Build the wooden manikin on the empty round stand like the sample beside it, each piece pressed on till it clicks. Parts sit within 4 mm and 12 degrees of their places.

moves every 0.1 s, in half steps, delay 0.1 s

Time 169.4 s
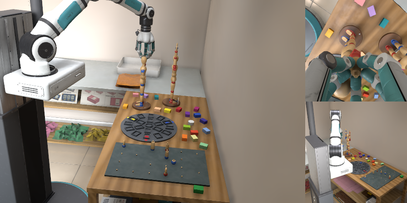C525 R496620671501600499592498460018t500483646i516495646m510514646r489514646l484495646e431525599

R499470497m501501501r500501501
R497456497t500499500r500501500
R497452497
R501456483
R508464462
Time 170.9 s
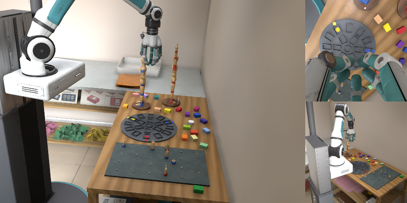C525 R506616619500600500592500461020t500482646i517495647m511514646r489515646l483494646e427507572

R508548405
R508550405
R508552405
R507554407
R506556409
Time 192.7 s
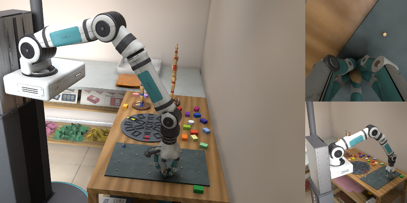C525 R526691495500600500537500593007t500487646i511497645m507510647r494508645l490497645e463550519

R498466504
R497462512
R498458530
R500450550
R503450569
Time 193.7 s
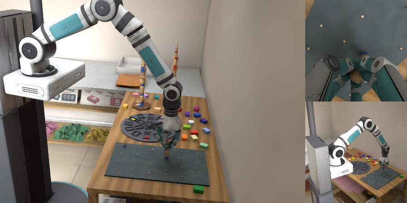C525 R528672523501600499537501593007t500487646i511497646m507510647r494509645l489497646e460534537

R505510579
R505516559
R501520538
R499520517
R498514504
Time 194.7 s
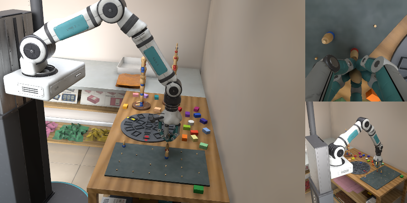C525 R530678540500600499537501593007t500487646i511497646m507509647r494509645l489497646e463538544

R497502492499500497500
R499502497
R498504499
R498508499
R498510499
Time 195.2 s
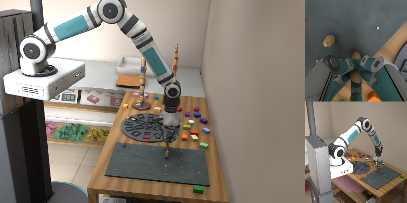C525 R530680539501600499537501593007t500487646i511497646m507509647r494508645l489497646e463539544

R498512499
R496514498
R492518499
R492522499t501513492i485503491m488482486r508490493l514504492
R492526499t500513493i484505490m489485489r509487491l516505490
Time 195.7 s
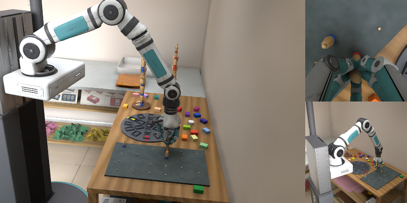C525 R530681539502600499537500593007t500487646i511497645m507509646r494508644l490497645e464540544

hold
hold
R494514499t500511493i485504491m490487490r508489492l514505491
R496502498
R498494499
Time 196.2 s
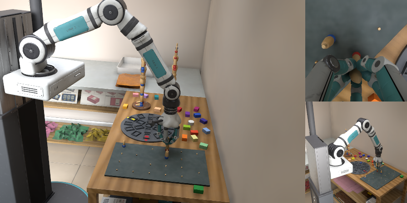C525 R530681539501600499537501593007t500487646i511497645m508509647r494508645l490497645e464540544

R496486498t500512493m488486489r508488491l515505491
R496480498t500513492i484504490m488486488r509487490l516505490
R496478498
hold
R498494499
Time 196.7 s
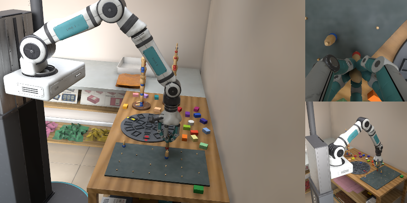C525 R530678539501600499537501593007t500487646i511497645m508509647r494508645l490497645e462537544

hold
hold
R497486501
R494472508
R491460527
R487452546
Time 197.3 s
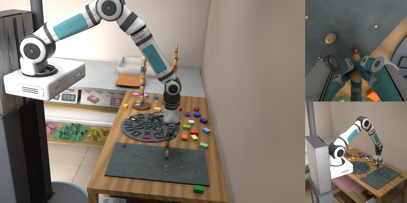C525 R529674541501600499537501593007t500487646i511497645m508509647r494508645l490497645e460533545

R482442566
R478434577l517504489
R479428580
R481428581502502501500
R482428582
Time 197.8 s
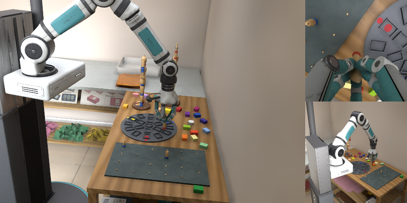C525 R525657561502600499537501593007t500487646i511497645m508509647r494508645l490497645e450521555

R482430584
R482430584499502502500
R482430584
R482430584
R482432584
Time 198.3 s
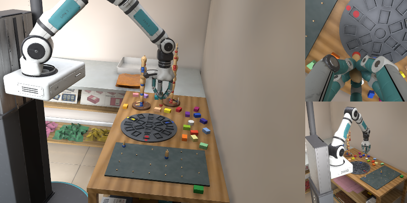C525 R520638584501600498539501592007t500487646i511497645m508509647r494508645l490497645e440513564

R481434585
R481434585502502501500
R480436587
R480436587
R479438589500502500500
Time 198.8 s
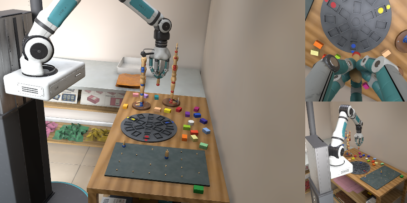C525 R515620608501600498540501592007t500487646i511497645m508509647r494508645l490497645e432510571

R478440591
R477444590
R476446592
R475450594
R472454595503502499500
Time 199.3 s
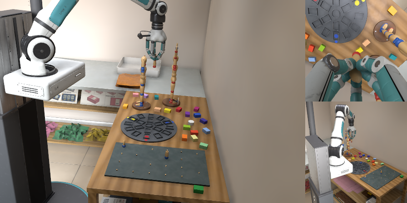C525 R510605634501600498541501591007t500487646i511497645m508509647r494508645l490497645e429512580

R471460598
R468468600
R467480597
R465490592500502500500
R468502575
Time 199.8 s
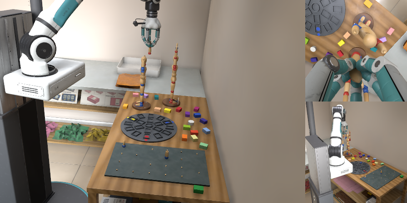C525 R502597661501600499542501591007t500487646i511497645m508509647r494508645l490497645e429518592

R472514555
R483520530
R492520509
R496514498
hold
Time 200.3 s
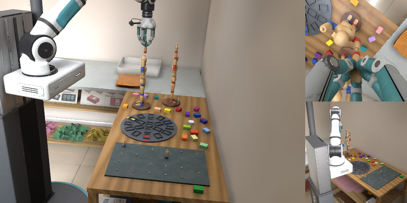C525 R497602672501600498542501591007t500487646i511497645m508509647r494508645l490497645e429522597

Rm487486488
hold
R499498497
R499502497500498500500
R496506498
R496508498
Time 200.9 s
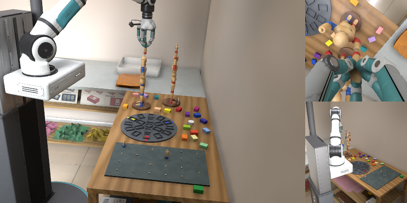C525 R497603672501600498542501591007t500487646i511497645m508509647r494508645l490497645e429522597

R496508498501500498500
R498510499
R498512499
R497516497
R497516497
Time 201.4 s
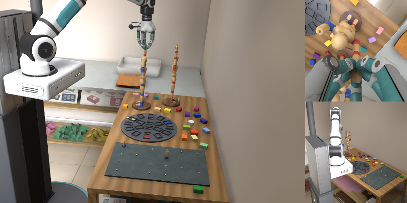C525 R497606672502600499542500591007t500487646i511497645m508509647r494508645l490496645e429522597

R497520497
R497524497
Rt500513493m488485488l515505491
hold
R500512496
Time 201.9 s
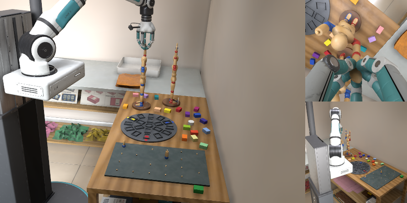C525 R497606672503600499542499591007t500487646i511498645m508509647r495508645l490497645e429522597

R500500496
R499496497
R497494497
R497492497
hold
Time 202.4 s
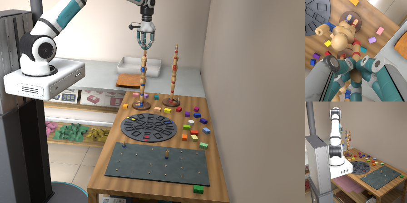C525 R497605672501600499542501591007t500487647i511497645m508509647r494508645l490496645e429522597

hold
Rt500510494i488503493m491489492r507490493l512504493
R497494497t500503498i496501498m497496497r502497498l504501498
R497496497t500499500i501500500m500500499r500501500l499500500
Rm501500500
Rm500500499r500500499
R498498499t500500499i501500499m500500499r500500499l500500499
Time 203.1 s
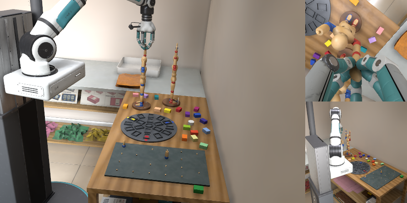C525 R497605671502600499542500591012t500485647i513497646m509511647r493510645l488496646e429522597

Rt500498499i503499499m501502499r498502499l498499499
Rt500493499i507498500m504506499r495506500l493498500
Rt500493499i506498501m504507499r495507501
Rt500496500m503505501r496505502
Ri502499501m501502501l497499501
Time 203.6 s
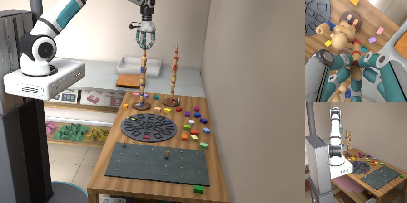C525 R497605672502600499542500591026t500478646i519495646m513517646r489516646l482494646e429522597

Rt500501501i501499501r499501501
R496494498t500501500
R496478498m499500500
R499460497
R499450497
R497450492
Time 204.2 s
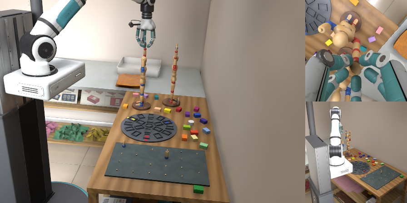C525 R497600672502600499542500591026t500479646i520494647m512517647r488517646l481494646e429521596

R494462473
R490476448
R484496421
R478510404
R477526397
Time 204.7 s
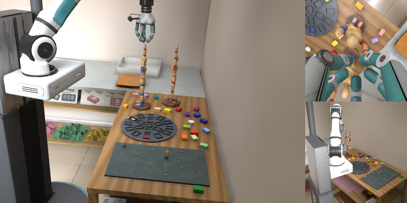C525 R494594656502600499542500591026t500479646i520494647m512517647r488517646l481494646e423510585

R475540400
R476552405499500502500
R476558409
R477562412
R479564413
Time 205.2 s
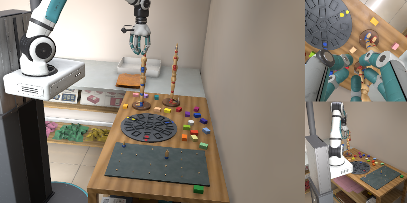C525 R489607633501600499542500591026t500479646i520494647m512517647r488517646l481494646e416502572

R481566413
R481568413500502500500
R482568414
R484568415500500500500
R483568417
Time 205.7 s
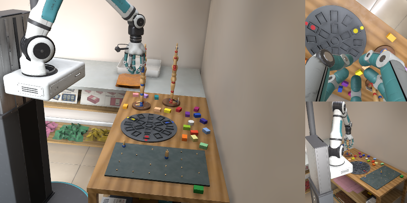C525 R484626609501600500542500591026t500479646i520494647m512517647r488517646l481494646e416501566

R484570415
R487570414
R489568415
R489568415500500500500
R489568415
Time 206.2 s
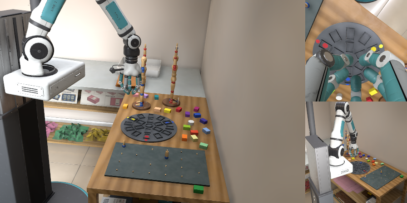C525 R481646586500600500542500591026t500479646i520494647m512517647r488517646l481494646e424503562

R490566413500502500500
R492566412
R493566410
R494564413
R493560414
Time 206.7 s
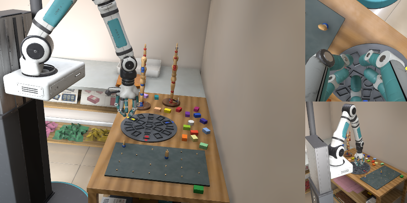C525 R479665562500600501543500590026t500479646i520494647m512517647r488517646l481494646e438511554

R496554418
R497544431
R498534449
R498528473
R498524490
